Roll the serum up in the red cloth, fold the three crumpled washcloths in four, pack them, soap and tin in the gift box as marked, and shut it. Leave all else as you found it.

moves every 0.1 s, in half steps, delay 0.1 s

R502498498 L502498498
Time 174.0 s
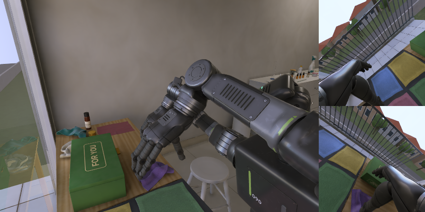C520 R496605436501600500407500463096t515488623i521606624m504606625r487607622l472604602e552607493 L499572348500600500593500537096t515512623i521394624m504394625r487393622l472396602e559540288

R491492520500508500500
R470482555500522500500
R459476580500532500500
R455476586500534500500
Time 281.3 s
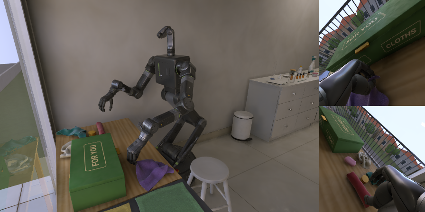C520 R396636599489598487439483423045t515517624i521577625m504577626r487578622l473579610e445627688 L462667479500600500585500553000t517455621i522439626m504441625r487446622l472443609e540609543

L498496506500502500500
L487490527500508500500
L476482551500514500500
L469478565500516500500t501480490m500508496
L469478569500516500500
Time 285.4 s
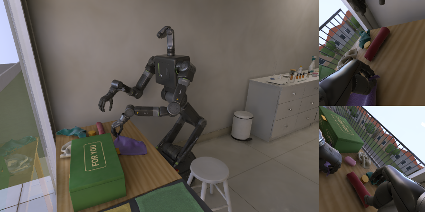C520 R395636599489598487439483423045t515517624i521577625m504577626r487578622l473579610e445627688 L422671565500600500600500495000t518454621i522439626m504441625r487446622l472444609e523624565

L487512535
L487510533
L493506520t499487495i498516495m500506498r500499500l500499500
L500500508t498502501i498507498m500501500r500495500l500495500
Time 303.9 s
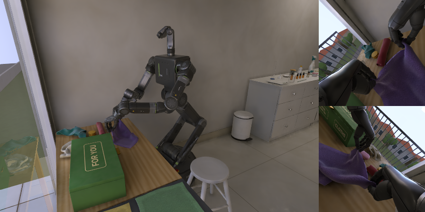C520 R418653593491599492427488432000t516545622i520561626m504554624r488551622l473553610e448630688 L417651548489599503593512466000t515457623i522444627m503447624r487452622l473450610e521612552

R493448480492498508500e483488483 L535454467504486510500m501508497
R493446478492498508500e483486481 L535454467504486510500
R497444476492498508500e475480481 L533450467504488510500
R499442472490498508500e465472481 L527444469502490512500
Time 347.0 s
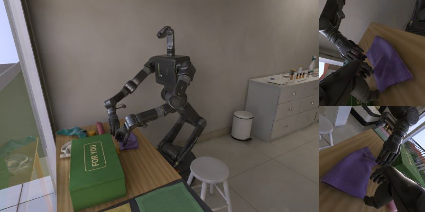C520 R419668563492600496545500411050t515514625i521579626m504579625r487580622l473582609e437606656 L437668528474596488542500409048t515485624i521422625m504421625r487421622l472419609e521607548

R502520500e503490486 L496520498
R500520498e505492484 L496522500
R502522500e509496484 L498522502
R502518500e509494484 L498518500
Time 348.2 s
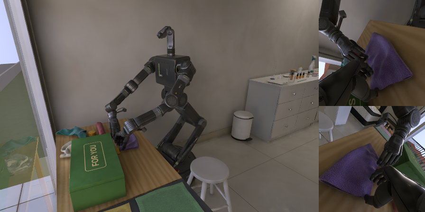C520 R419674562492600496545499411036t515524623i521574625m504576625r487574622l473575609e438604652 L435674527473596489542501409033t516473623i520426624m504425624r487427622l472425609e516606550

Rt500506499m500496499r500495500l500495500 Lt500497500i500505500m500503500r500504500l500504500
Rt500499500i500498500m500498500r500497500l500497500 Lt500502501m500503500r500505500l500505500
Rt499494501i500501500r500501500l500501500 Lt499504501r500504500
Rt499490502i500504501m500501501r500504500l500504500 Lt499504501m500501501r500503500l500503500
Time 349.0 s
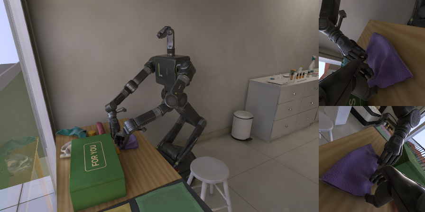C520 R419674562492600496545499411039t515520625i521573625m504574625r487575622l472577609e438604652 L435674527473596489542501409030t515474624i521430625m504429625r487434622l472432610e516606550

Rt501501500 Lt500502500i501500500r500498500l500498500
Rt501505499i500499500m500499500r500495500l500495500 Lt500503500i500499500m500499500r500495500l500495500
Rt501510499i500496500m500499500r500495500l500495500 Lm500499500r500494500l500495500
Rt501511498m500499499
Ri500496499
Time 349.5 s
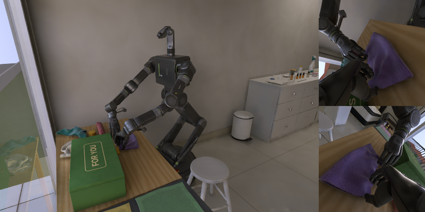C520 R419674562492600496545499411032t515525624i521572625m504572625r487569622l472571609e438604652 L435674527473596489542501409033t515477624i520429625m504429625r487429622l473427610e516606550

Rt500503500m500498500r500498500l500498500 Li501500501
Rt500499501i500498500r500498500
Rt500497501i500500501m500500501
Rm500499500r500498500l500498500 L504506500
Ri500499500r500498500l500498500 Li500501500r500504500l500503500
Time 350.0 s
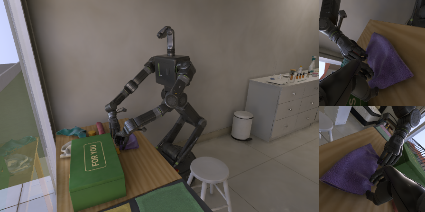C520 R419674562492600495545499411026t515528624i521569625m504571625r487566622l472568609e438604652 L435674527473596489542501409034t515477624i521429626m504429625r487428622l473427610e516606550

Lt501493499i500505499m500502499r500506500l500506500
Lt501485497i500508498m500504499
Lt501482496i500510498m500505499
Rt500503500i500498500m500499500 Lt502478493i500513497m500507499r500502500
Rt500509498i500495499m500497499 Li500511498m500506499r500503500l500502500
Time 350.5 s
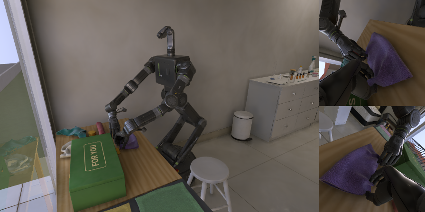C520 R419674562492600495545499411026t516528624i521569625m504570625r487565622l472567609e438604652 L435674527473596489542501409015t516464621i520435624m504433624r487434622l473433610e516606550

Rt501515496i500492498m500496499 Lt501490497r500504500l500504500
Ri500492498m500496499r500499500l500498500 Lt501496499i500508499r500504500
Rt501514495i500490498m500495499r500498500 Lt501495499i500508498m500502500r500504500l500504500
Rt501509497l500498500 Lt501496499
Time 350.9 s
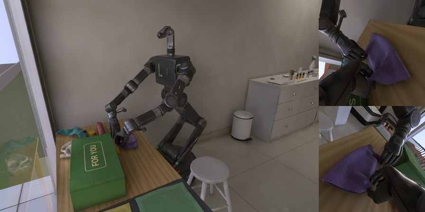C520 R419675562492600496545499411011t516540621i521565624m504566624r487565622l472567609e438604652 L435674527473596489542501409008t515460621i521437624m504437624r487438622l472436610e516606550

Rt502514494i500487496m500495498r500498500l500498500 Lt502489496i500511497m500504499r500502500l500502500
Rt502513494i499486496m500495499r500498500l500498500 Li500512497
Rt502515494i499485496m500495499r500498500l500498500 Lt502483493i500515496m500505499r500501500l500501500
Rt502515493m500495499r500498500l501498500 Lt503481492i499516495m500506499r500501500l500501500
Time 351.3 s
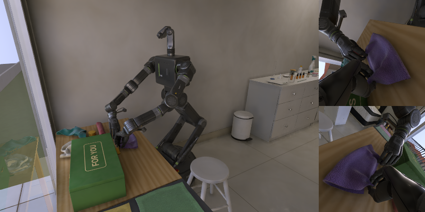C520 R419674562493600495545499411004t516544620i520564625m504562624r487561622l472563609e438604652 L435674527473596489542501409006t515459621i521438625m504439624r487441622l472439610e516606550

Rt502516493i500484495m500495499r500498500l501498500 Lt503481491i499517494m500506498r500502500l500502500
Rt502517492i500483495m500494499r500497500l500497500 Lt503480491i499517494m500507498r500502500l500502500
Li500518494r500502500l500502500
Rt502518492m501494498r500498500l500498500 Lt503480491r500502500
Rt502519491i499482494m501494497r500498500l500498500 Lt503479490m501507497l500501500
Rm501493498 Li499518494l500501500
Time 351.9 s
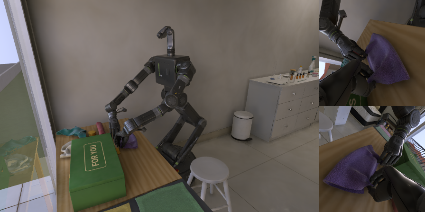C520 R419674562493600495545499411002t516544621i521563625m504560624r487557622l472559609e438604652 L435674527473596489542501409005t515459622i521438625m504440624r487444622l472442610e516606550

Ri499481494r500498500 Lm501508497r500501500l500501500
Rl500499500
R502496506t502520490m500493497 L508500500i499519494l500501500
R506486508i499481493r500499500l500499500 L512490502t503478490r500501500
R510478510t502521490m500492497l500499500e477496523 L516480501i500519493l500501500
R510472512 L516472503t503477489i500519493m500508497r500501500l500501500
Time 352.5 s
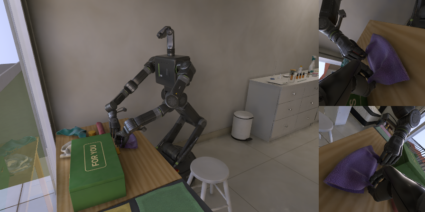C520 R420673562493600496545499411002t517544621i522563626m504560625r487555622l472558609e436604655 L436673528473596488542501409005t515459622i520439626m504441624r487445622l472443610e519608549

R510468512i498480493r500499500 L516468505r500501500l500501500
R510468512l500499500 L516468503t503477489i499520493
R506476510 L512476502r500501500
R502488506t502522489i499479492r500499500 Ll500501500
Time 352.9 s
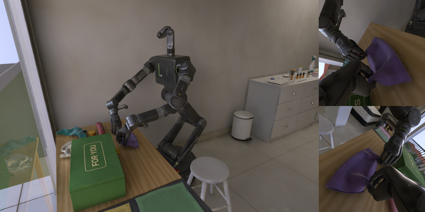C520 R422667563492600495545499411002t516544622i521563626m504559625r487554622l472557609e432603659 L439667528473596488542500409004t515459622i521439626m504441624r487446622l472444610e525609547

Rm501492496l501499500 Lt503476489i499520492m501509497r500501500
L504496498
hold
Rm500492497 Li500521492r500501500l501501500
Lt503475488m500510496
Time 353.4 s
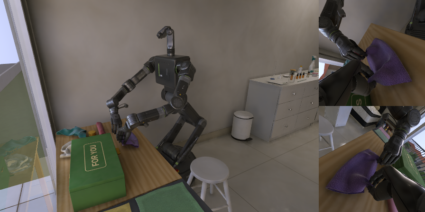C520 R423666563493600496545499411002t516545622i520563626m504559625r487554622l473556609e432603659 L439666529473596488542500409004t515459622i520439626m505441625r487447622l472445610e525609547

R500486508500504498500 L504486500502496498500
R504468510496514496500 L506466500510488492500
R507452514494522494500 L508452500516484487500
R509450516494522492500 L508448502518482487500l500501500
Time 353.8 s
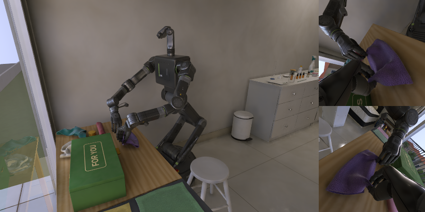C520 R423662564494600494539497408002t516545622i520563626m503559625r487554622l473556609e429604664 L439662529477597492547503412004t517459623i524439626m504441625r487448622l473446610e525607546

R511448516492522490500 L508448502518480487500
R511450514492524490500 L510448500520480487500
R511448514494524490500 L510446500520480489500
R511448514494524490500 L508446502518482489500
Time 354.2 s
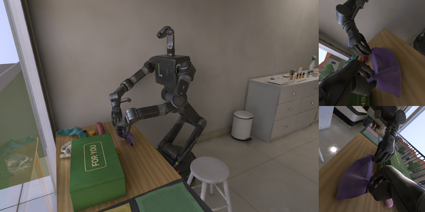C520 R426652566499599489522489403002t515545622i520563626m503559625r487554622l473556609e426604672 L441652530486599503559511420004t516459623i524440626m504441625r487448622l473447610e526605544

R502446510492522494500e485492527 L502444500516482491500e501480486
R488442504490520498500 L492440494512484500500r500501500
R478434499488520500500 L484434489508484506500
R478434497488520500500 L480432489508486508500
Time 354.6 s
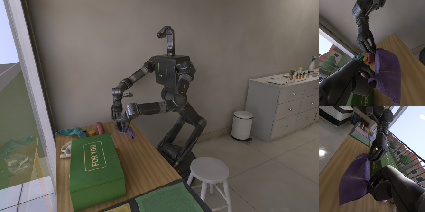C520 R425640567500598482506482402002t515545621i521563626m503560626r487554622l473556609e423602677 L440641529488599512568517429004t516459623i524440626m504441626r487448622l473447610e526602541

R476436497490518500500 L480432489508486508500
R476436497490518500500 L480432489506486510500
R476434497488518500500i499479492 L480432489506484510500
R478434497488518500500 L482432489506484508500
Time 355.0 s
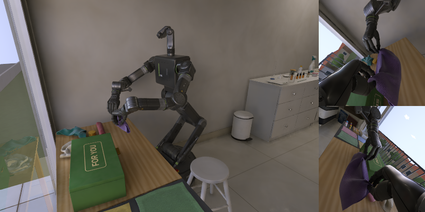C520 R420627565497597475493475404001t514545621i521563626m503560626r487554622l473556609e421600678 L435627527480597516574525437004t515459622i524440626m504440626r487449622l473447610e525599540

R478436497488518500500 L482434489506486508500
R478436497488518500500 L480434491506486508500
R482450499492516500500 L484446493506488508500
R492474502 L494472496
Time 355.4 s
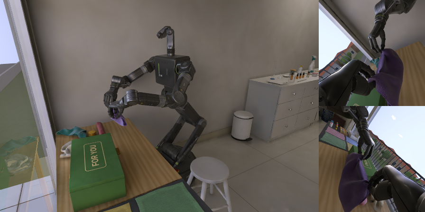C520 R415614563493594467480466408001t514545621i520563626m503561626r487554622l473556609e421598677 L430614525473594519578533447004t515459622i524440626m504440626r487449622l473447610e523595539

hold
R500498504
hold
hold
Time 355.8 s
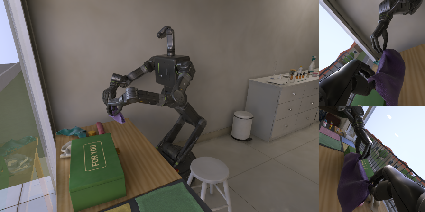C520 R414612563493594467478466409001t513545621i520563626m503561626r487554622l473556609e421598677 L430612524471594519578534448004t515459622i524440626m504440626r487449622l473447610e523595539

hold
hold
hold
hold
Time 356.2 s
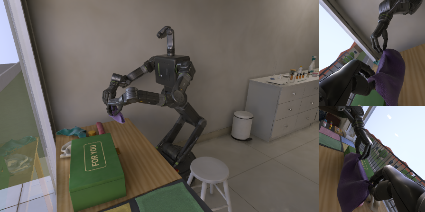C520 R414612563493594467478466409001t513545621i520563626m503561626r487554622l473556609e421598677 L430612524471594519578535448004t515459622i524440626m504440626r487449622l473447609e523595539

hold
hold
hold
hold
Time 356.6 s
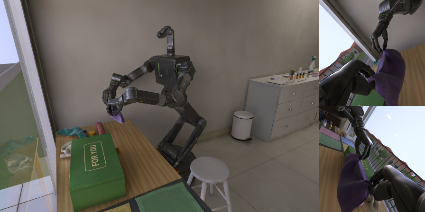C520 R414612563492594467478466409001t513545621i520563626m503561626r487554622l473556609e421598677 L430612524471594519578535448004t515459622i524440626m504440626r487449622l473447610e523595539

hold
R514528505502498500500 L516524501498500496500
R526556507506494500500 L530552501496502494500
R534570507508492500500 L538568500494502494500
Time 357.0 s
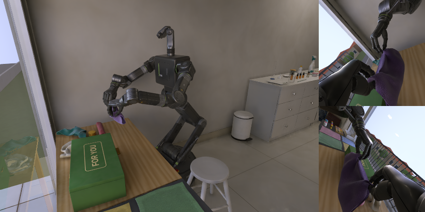C520 R417617563493595468480467408002t513545621i520563626m503561626r487554622l473556609e422600677 L432618525474595518579532447004t515459622i524440626m504440626r487449622l473447610e526598539

R534568507508492500500e510520504 L538566500494502494500
R534568509508494500500 L538566500496502492500
R532570511508494498500 L538568500496502492500e532518503
R532570509508494498500 L538566500494502492500
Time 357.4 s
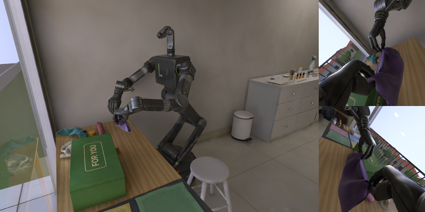C520 R424632564496596473484472405002t514545621i520563626m503561626r487554622l473556609e425605678 L440632525478596516579527445004t515459622i524440626m504440626r487449622l473447609e532603540

R532570509508492500500 L538566500494502492500
R532570511510492500500 L538568500494502494500
R530570511510494500500 L536566499494502494500
R518560507508494500500 L524556497494502492500
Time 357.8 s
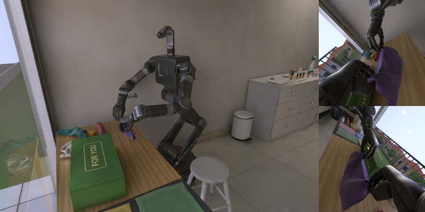C520 R431646565498598478489478403002t514545621i520563626m503561626r487554622l473556609e429610677 L447646526482597513579522443004t515459623i524440626m504440626r487449622l473447610e538608542

R504552506508494500500 L512548496494500492500
R494546506508496500500 L502542496494500494500
R494546506508496500500 L502542496494500494500
R496546506508496500500 L502540496494500494500
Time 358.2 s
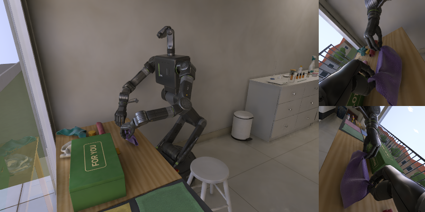C520 R432656565499598483492483402002t514545621i520563626m503561626r487554622l473556609e430611675 L447656526486598511579518441004t515459623i524440626m504440626r487449622l473447610e536610544

R496544504508496500500 L502540494494500494500
R492538504506496502500r500499500 L498534494494498494500
R488530502504498502500 L496526492
R486526505506500500500 L494520492496500496500
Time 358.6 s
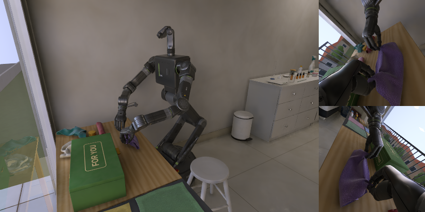C520 R431663564500599486495486401002t514545621i520563626m503560626r487553622l473556609e432612673 L446663525489599509580514441004t515459623i524440626m504440626r487449622l473447609e534610545

R486524505506500500500 L494520492496500496500
R486524503 L494520490494500496500
R486524503504500502500 L494522490494500496500
R486526503506500502500 L494522490496500496500
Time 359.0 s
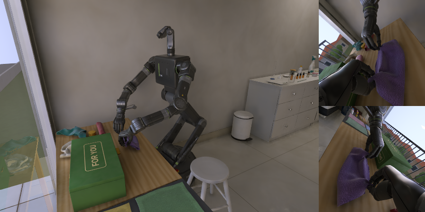C520 R428668563500599488494488401002t514545621i520563626m503560626r487553622l473556609e433612670 L444669524491599507580511441004t515459623i524440626m504440626r487449622l473447609e527610547

R486524503506500502500t504519491i500480493 L494520490496498496500
R490516506t503513495i500483495m501493497 L500512490496498496500t502481492i496517494m500509496r500498500l500499500
R494508510t502509497i500486496m501494498l500499500 L504504492496500496500t501494498i497509497m500506498r500496500l500496500
R496504510502500500500t501506498i499487496 Lt500503501i498504499m500503499r500494500l500495500
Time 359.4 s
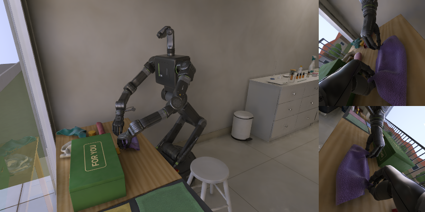C520 R427671563500600490494490401002t515545622i522564627m503560626r487553622l473555609e434611668 L443672524493600506580509441005t515460623i522439627m504440626r487447622l473446609e523608548

Rt501503499i499487496m501495498 Lt500504501l500495500
Rt501500500i499489497m501496499 Lt500503501i499507498m500504499
Rt500489503i500499500m500501501r500505500l500505500 Li499507498m500504499
Ri500501501m500501501
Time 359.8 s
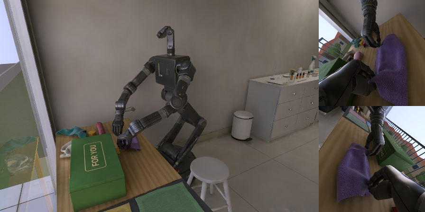C520 R426672564500600491494491401000t515544622i521556625m504556625r487553622l473555609e434611669 L443672523494600505580508441009t514466625i521442626m504442626r487443622l473441609e523608547

Rr500504500 Lt501497500i499505498m500503499
hold
R504498502 Lt501495500
Lt501495499
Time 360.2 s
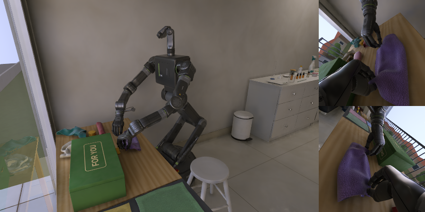C520 R427672564500600491494491401005t515537624i521557626m504557625r487557622l473560609e434611669 L443672523494600505580508441008t514467625i521443625m504443625r487443622l473441609e523608547

Lt501494499
R500496502 Lt501494498i500504499
Lt501494498
Rt500498500i500502500m500503500r500503500l500502500 Lt502496498i500501499m501499499r500497500l500497500
R498498504502500500500 L502498500m501498499
R498500506t500495500i500504500m500505500r500505500l500504500 Lt502498498i500497499m501495499r500495500l500495500
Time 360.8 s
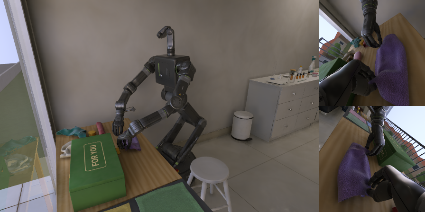C520 R427672564500600492494492400008t515535624i521558626m504559625r487559622l473561609e434611668 L443672522494600505580508441009t515466625i521443625m504442625r487441622l473439609e523608547

Rr500503500 L502498500498500500500i500497500
R500500506t500495500i500505500m500504500r500504500l500505500 L502498500t501501498i500495500m500494500r500496500l500496500
Rm500503500r500503500 L502498498498500498500t501503499i500495500r500497500l500497500
R500498506502500500500t500496500i500505500m500504500r500504500l500505500 Lt500506499i500493500m499495501r500495500l500495500
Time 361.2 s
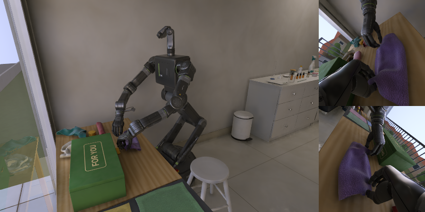C520 R426672565500600492495492400018t515530624i521563626m504563625r487564622l473566609e434611669 L443672522494600504580507441015t516467623i521437625m505436624r487436622l473434610e523608547

R498498506t500496500i500504500m500504500r500504500 L502498500t500506501
Rt500495500i500505500m500504500r500504500l500504500 Lt499507502i500495501m499496501r500495500l500495500
R498500506m500504500r500504500l500504500 L502498498m500497500
R500498506502500500500t500496500i500504500m500504500r500504500l500504500 L502498498498500498500t499506501i500496501m500495500r500495500l500495500
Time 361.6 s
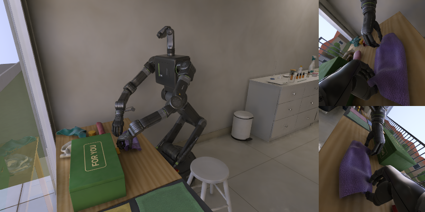C520 R426672565500600493495493400027t515526624i521568626m504568625r487569622l473570609e433611669 L444673521495600504580507441028t515475624i521431625m504432625r487431622l473429610e523607547

R500498506t500496500i500504500m500504500r500504500l500504500 Li500497500
R500498504t500495500i500505500m500504500r500504500l500504500 L502498500t500504500i500497500m500496500r500496500l500496500
Rt500496500i500504500m500504500r500504500l500504500 L502498498t500504500i500497500m500497500r500497500l500497500
R500490506502504500500t500496500i500504500m500504500r500504500l500504500 L502488498498498498500i500497500m500497500r500497500l500497500
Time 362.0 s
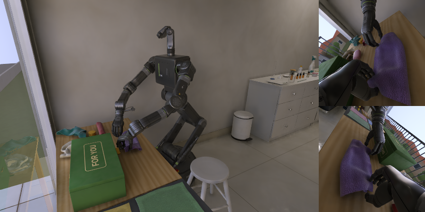C520 R426673566500600494495494400037t515521624i521573626m504573625r487573622l472575609e433611669 L444673520495600503580506441037t515479625i521427626m504427625r487426622l473424610e522607547

R500470508504508500500t500496500i500504500m500504500r500504500l500504500 L504468500498496496500t500504500i500496500m500496500r500496500l500496500
R500456508506510500500t500495500i500504500m500504500r500504500l500504500e482482503 L506456500496494494500t500503500i500496500
R502452508508512500500t500495500i500504500m500504500r500504500l500504500 L506452498496492494500t500505500i500495500m500496500r500496500l500496500
R503454518506514500500i500504500m500504500r500504500l500504500 L510454500498490494500i500497500m500497500
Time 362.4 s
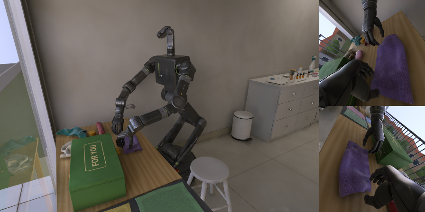C520 R426665567500600499488499401047t515516624i521578626m504578625r487578622l472580609e430608670 L445665519499600501583501444045t515483625i521423626m504423625r487422622l472420610e527607545

R503452528502518500500 L514452503498488498500i500497500m500497500r500497500l500497500
R505452538500522500500t500498500i500502500m500502500l500502500 L518452509500486500500t500503500i500498500m500497500r500497500l500497500
R508450542500524500500 L520448509500484500500e545496482
R508452540500524498500t501498500i500501500m500501500r500502500l500501500 L520450507500484500500i500498500m500498500r500498500e541492482
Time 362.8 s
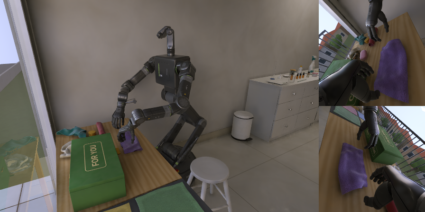C520 R427655574500600499472499404052t514513624i521581626m504581625r487581622l472583609e428609677 L448655520500600500588500453053t515487625i521420626m504419625r487419622l472416610e536607541

R505452538500524498500i500501500m500501500l500501500 L518452507500484500500
R503464530502518500500 L514464507500488500500
R501480516t500499500 L506480506
hold
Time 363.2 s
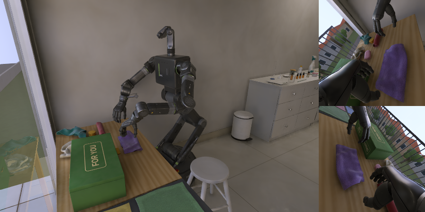C520 R428648580500600500460500408054t515512624i521581626m504582625r487583622l472584609e426608681 L451648521500600499592500461054t515488625i521418626m504418625r487418622l472416610e543606540

R502498502
hold
R502498502e510512500
Re530536497
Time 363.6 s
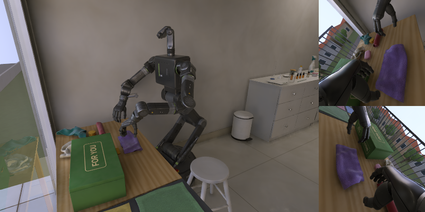C520 R428648580500600500460500408055t515512624i521581626m504582625r487583622l472584609e426608680 L451648521500600500592500460054t515488625i521418626m504418625r487418622l472416610e542606540

Re550554494
Re558556490
Re563552485
Re565548481
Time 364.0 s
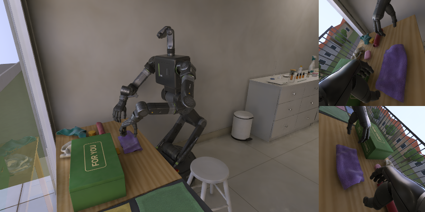C520 R428648580500600500461500408055t515512624i521581626m504582625r487583622l472584609e438620678 L451648521500600500592500460054t515488625i521418626m504418625r487418622l472416610e542606540

Re569544477
Re571538473
R498498502e573532469 L500496502
Re565524471
